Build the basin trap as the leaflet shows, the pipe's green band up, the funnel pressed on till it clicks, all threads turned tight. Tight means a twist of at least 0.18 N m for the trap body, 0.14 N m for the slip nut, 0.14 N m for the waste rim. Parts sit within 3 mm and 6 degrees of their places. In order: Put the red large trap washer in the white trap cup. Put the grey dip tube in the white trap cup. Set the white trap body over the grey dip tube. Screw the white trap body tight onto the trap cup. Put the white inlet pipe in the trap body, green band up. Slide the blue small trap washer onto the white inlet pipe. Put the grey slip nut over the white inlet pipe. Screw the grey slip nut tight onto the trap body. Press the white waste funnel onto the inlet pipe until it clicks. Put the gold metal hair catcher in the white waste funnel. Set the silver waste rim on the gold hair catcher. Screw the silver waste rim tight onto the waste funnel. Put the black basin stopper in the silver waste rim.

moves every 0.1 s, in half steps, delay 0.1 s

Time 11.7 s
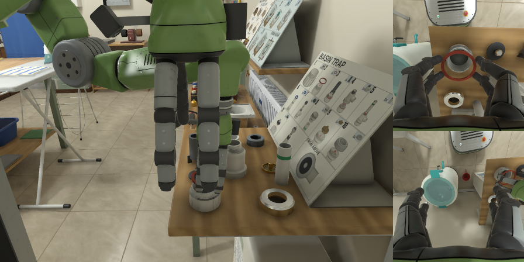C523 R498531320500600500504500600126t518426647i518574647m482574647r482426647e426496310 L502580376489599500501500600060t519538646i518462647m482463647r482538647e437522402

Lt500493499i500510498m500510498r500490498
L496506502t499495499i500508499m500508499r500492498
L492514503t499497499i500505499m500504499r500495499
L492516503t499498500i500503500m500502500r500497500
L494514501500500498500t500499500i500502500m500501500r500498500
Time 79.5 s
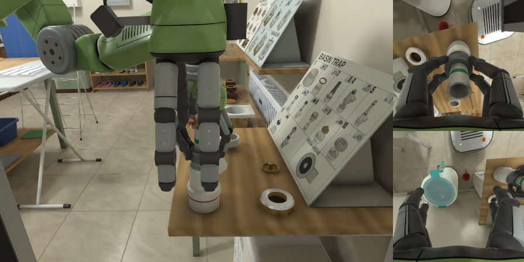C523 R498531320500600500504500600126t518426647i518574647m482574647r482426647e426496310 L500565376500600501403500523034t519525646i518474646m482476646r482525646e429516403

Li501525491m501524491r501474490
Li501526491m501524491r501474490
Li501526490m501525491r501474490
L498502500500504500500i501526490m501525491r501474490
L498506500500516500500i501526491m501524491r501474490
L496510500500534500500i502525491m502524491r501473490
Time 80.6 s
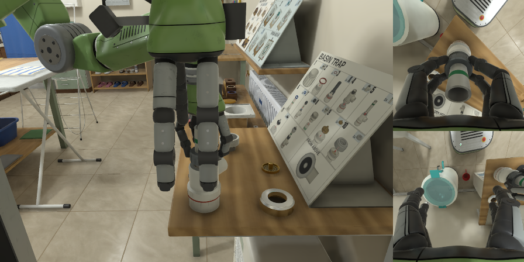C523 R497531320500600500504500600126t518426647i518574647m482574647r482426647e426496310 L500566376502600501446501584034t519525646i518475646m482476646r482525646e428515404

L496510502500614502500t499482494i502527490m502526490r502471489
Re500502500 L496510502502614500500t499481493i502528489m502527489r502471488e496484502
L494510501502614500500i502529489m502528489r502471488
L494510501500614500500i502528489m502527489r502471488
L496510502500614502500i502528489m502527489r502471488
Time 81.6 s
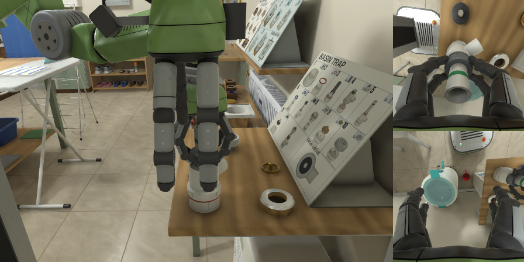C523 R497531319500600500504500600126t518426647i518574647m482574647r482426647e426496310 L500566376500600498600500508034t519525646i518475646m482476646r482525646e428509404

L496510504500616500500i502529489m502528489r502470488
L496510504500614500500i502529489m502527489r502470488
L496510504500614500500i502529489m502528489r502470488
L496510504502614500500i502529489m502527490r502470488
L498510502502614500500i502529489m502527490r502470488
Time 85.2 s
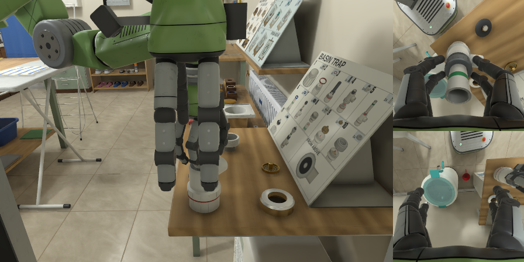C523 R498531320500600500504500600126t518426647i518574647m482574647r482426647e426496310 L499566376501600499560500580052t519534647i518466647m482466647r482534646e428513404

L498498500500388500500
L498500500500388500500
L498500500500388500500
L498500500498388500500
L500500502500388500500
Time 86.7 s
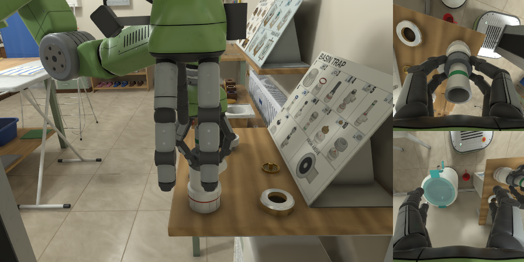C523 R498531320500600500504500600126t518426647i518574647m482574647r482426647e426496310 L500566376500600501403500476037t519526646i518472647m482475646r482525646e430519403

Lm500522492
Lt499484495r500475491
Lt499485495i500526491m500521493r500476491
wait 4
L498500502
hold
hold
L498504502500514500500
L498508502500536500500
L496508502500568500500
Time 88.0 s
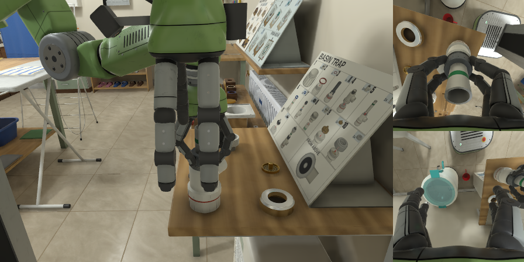C523 R498531320500600500504500600126t518426647i518574647m482574647r482426647e426496310 L500567376500600501402500479037t519525646i518473646m482475646r482524646e430519403

L496508500500596500500t499482494i500530489m500525491r500472490
L496508500500612500500t499480492i500533486m500528488r500469487
L496508500500616500500t500479492
L496508502502616500500
L494508501502614500500m500529488r500469487
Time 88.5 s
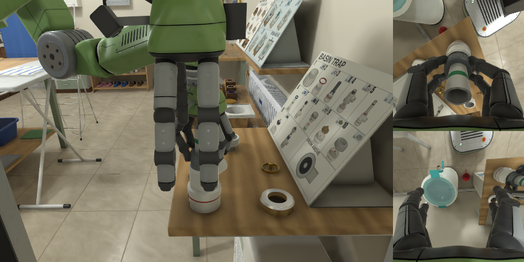C523 R498531320500600500504500600126t518426647i518574647m482574647r482426647e426496310 L500567376502600500419501558036t519525646i518473646m482476646r482524646e429518404

L494508501500614502500
L494508501500614502500
L494508501500614500500
L494508503502614500500
L496508504502616500500
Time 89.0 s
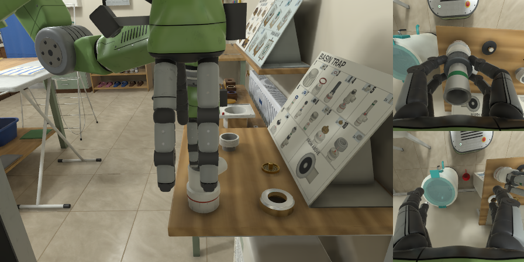C523 R497531319500600500504500600126t518426647i518574647m482574647r482426647e426496310 L500567376502600499509501600036t520525645i518473646m482476645r482524646e428516404

L496508504500616500500
L496508504500614500500
L496508504500614500500
L496508504502614500500
L498508504502614500500
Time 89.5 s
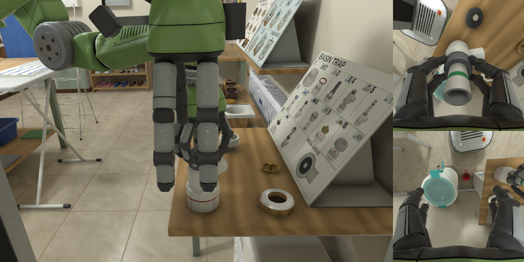C523 R497531319500600500504500600126t518426647i518574647m482574647r482426647e426496310 L499567376501600498590500543036t520525645i518473646m482476645r482524646e428514404

L498508504500616500500
L498508504500616500500
L498508502500614500500i501534486r501468487
L498508502500614500500
L500508502500616500500
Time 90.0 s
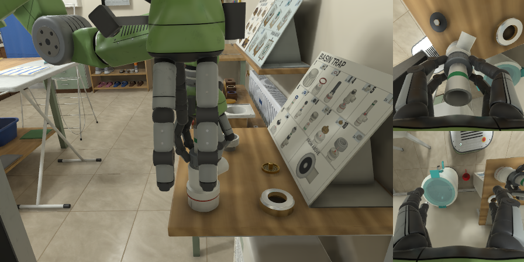C523 R497531320500600500504500600126t518426647i518574647m482574647r482426647e426496310 L499567376499600499583500445036t520525645i518473646m482476645r482524646e428511404

L500508502500616500500
L498508500500614500500
L500508500500614500500
L500508500502616500500
L498508500502612500500
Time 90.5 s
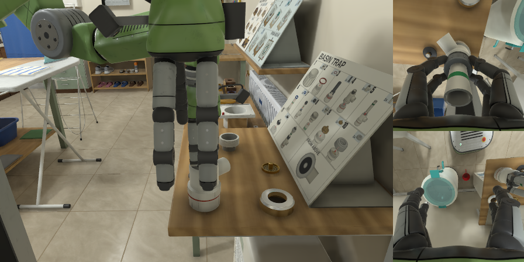C523 R497531320500600500504500600126t518426647i518574647m482574647r482426647e426496310 L500567377499600500495500400036t520525645i518473646m482476645r482523646e428508404

L498506500500588502500
L498504500500562502500t499484495i501526491m501522493r501476492
Re500502500 L496502500500532500500t499495499i500509498m500508498r500491498e498486500
L496498500500512500500t500501500i500499500m500499500r500501500
Lt500501500
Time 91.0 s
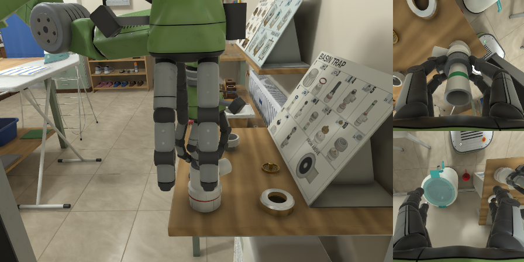C523 R497531320500600500504500600126t518426647i518574647m482574647r482426647e426496310 L500567377499600501434501425036t520525646i518472646m482476646r482524646e428505404

Lt500501500i500499500m500499500r500501500
L498498500t500502500i500499500m500499500r500501500
L498498500500494500500t500506500i500495500m500494500r500507500
L498498500500456500500t499508500i500495500m500492500r500509500
L498498500500416500500t499505500
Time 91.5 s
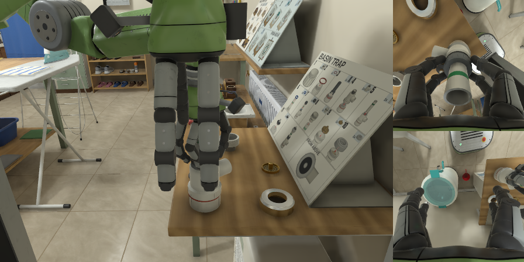C523 R498531320500600500504500600126t518426647i518574647m482574647r482426647e426496310 L499567376499600501436500423047t520531646i518467646m482470646r482529646e428504404

L498498500500396498500i500499500m500497500r500503500
L498500500500392498500
L498500500500392500500i500501500
L498498502500390500500
L498498502500392500500
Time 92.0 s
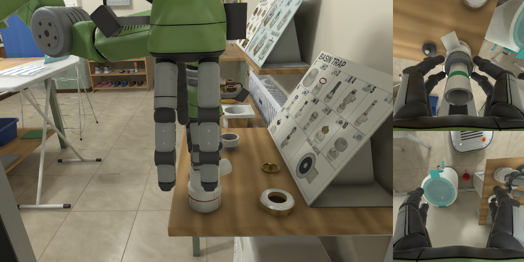C523 R498531320500600500504500600126t518426647i518574647m482574647r482426647e426496310 L500567376499600500526501403053t519534646i518466646m482466646r482534646e428507404

L498500500500392500500
L498500500500392500500
L496500500500392500500t499498501i500503500m500502501r500498500
L498498500500390500500t499493501i500508500m500508501r500492500
L498498500500398500500t500498500i500504500m500504500r500496500
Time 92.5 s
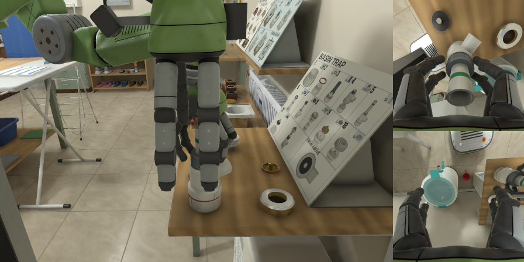C523 R498531320500600500504500600126t518426647i518574647m482574647r482426647e426496310 L499567376499600499595500469050t518533647i518467647m482467646r482533646e428511404

L498500500500436500500t500486497i500520495m500520495r500479495
L498500500500476500500t500473490i500537485m500536485r500463485
L498500500t500466485i500545476m500544477r500455476
Lt500470487i500541479m500539480r500460480
Lt500478492i500533486m500531487r500469487
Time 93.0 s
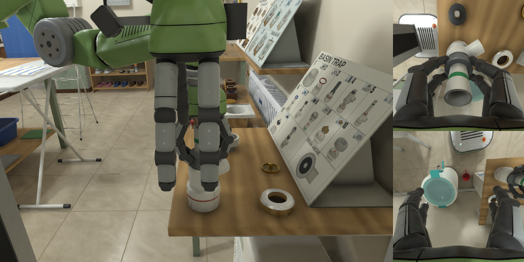C523 R498531320500600500504500600126t518426647i518574647m482574647r482426647e426496310 L499567376499600499600501508035t519526646i518475646m482476645r482524645e428512404

L498500502t499481493i500529488m500527489r500473489
Lt499481494i500528489m500526490r500474490
Lt499482494
hold
Lm500525490r500474490
L496502500500502500500i500527490m500525491
L496512502500512500500
L494524501500522500500t500480493i500529488m500527489r500473489
L490534503500530500500t500478492i500533486m500531487r500469487
L490542505500540500500t499475490i500536484m500534485r500465484
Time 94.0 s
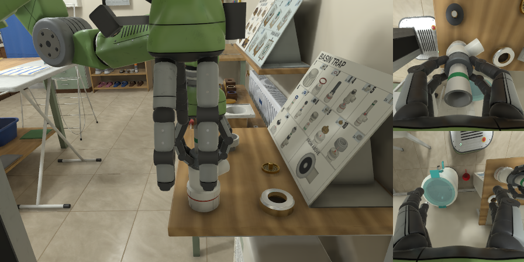C523 R497531320500600500504500600126t518426647i518574647m482574647r482426647e426496310 L499567376500600499600500500035t519526646i518475645m482476645r482524645e428512404

L490542505502560502500t499472488i500539481m500537482r500462481
L490542505502580504500t499471488i500540481m500538482r500460480
L492542505502592504500t499469486i500541479m500539480r500458478
L492542505502594504500i500542479m500540480
L492542503502594502500
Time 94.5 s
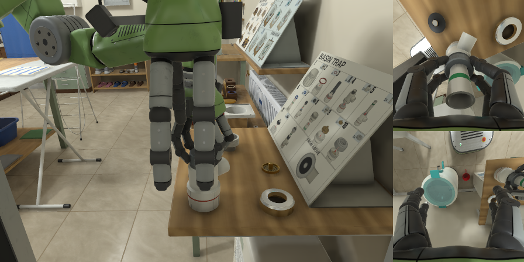C523 R497531320500600500504500600126t518426647i518574647m482574647r482426647e426496310 L499568376502600498583498445034t519526645i518475644m482476644r482524645e427511405

L492542503502594502500
L492542503502594504500
L492542503502592504500
L492542503502586504500
L492540503500580502500
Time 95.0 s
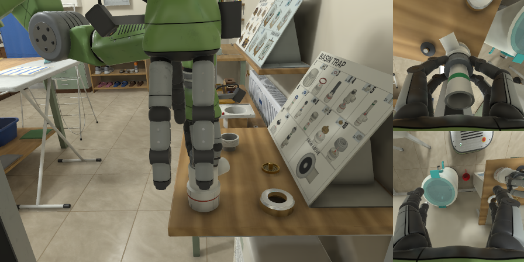C523 R497531320500600500504500600126t518426647i518574647m482574647r482426647e426496310 L499568377501600499514499401034t519525645i518475644m482476644r482524644e427509404

L492540503500576502500
L492542503502574504500
L492542501502574504500
L492542503502572504500
L490542505502548504500
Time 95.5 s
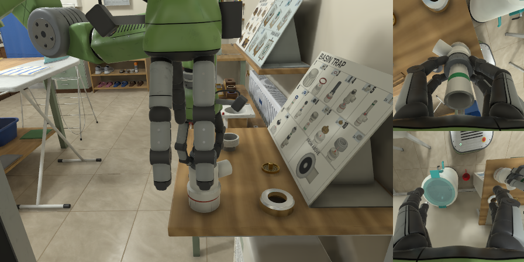C523 R497531319500600500504500600126t518426647i518574647m482574647r482426647e426496310 L499568376502600499449500414034t520525645i518475644m482476644r482524644e427507404

L489542507
hold
hold
L502504502500502504500
L498506504t499477491i500534486m500532487r500468486
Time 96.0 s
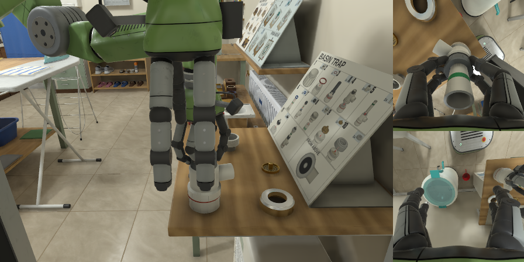C523 R497531319500600500504500600126t518426647i518574647m482574647r482426647e426496310 L500568376502600499433500426034t520525645i518475644m482477643r482524644e427507404

Lt500492498i500513497m500512497r500488497
R500498502 Lt500501500i500501500m500501500r500499500
Li500499500m500499500r500500499
Lt500500499i500498500m500498500r500500499
R500500500 Lt500501500i500498500m500498500
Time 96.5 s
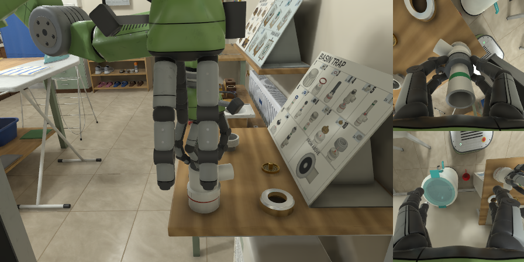C523 R497531320500600500504500600126t518426647i518574647m482574647r482426647e426496310 L500568376500600498432499426039t520528645i518473645m482475644r482527645e427507404

Lt500502500i500497500m500497500r500502500
Lt500502500
Lt500502500r500502501
Lt500501500
Lm500499500r500502500
Lt499501501i500498501m500497501r500503501
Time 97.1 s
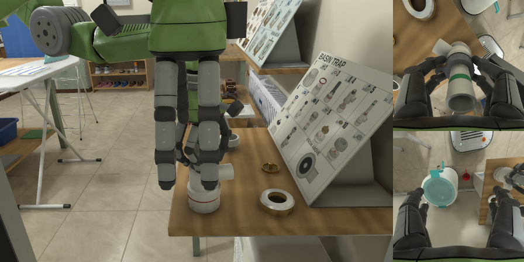C523 R498531320500600500504500600126t518426647i518574647m482574647r482426647e426496310 L499569376500600498432499426046t520531645i518469645m482471644r482529645e427507404

Lt499502501i500497501m500496502r500503501
Lt499502501m500496502r500503501
L498496502t499503501i500496501m500496501r500504501
L498482502502498500500t499508500i500493500m500492500r500508500
L498464500502490500500t500507500i500493500m500493500r500507500
L498438500500468500500
L500416502500444500500i500498500
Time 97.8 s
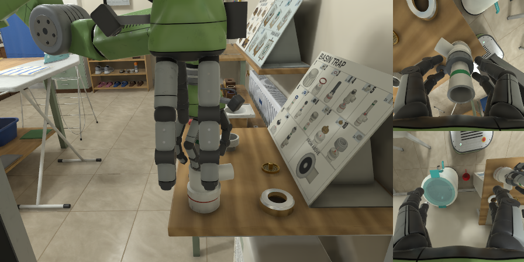C523 R498531320500600500504500600126t518426647i518574647m482574647r482426647e426496310 L500565376500600499435499424061t518539646i518462647m482462646r482538646e428506404

L505406508500434500500
L506412521502432502500
L513440541502436502500
L521474562502438502500
L527506583502432500500
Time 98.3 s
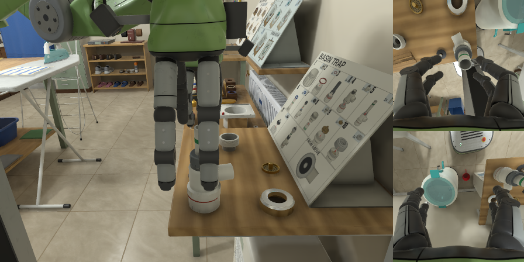C523 R497531320500600500504500600126t518426647i518574647m482574647r482426647e426496310 L501545381501600499484499401065t519540646i518460646m482460646r482540646e430500404

L530528595502426500500
L532538601502422500500
L531542603502420500500
L531542603502418500500
L532542601502418500500
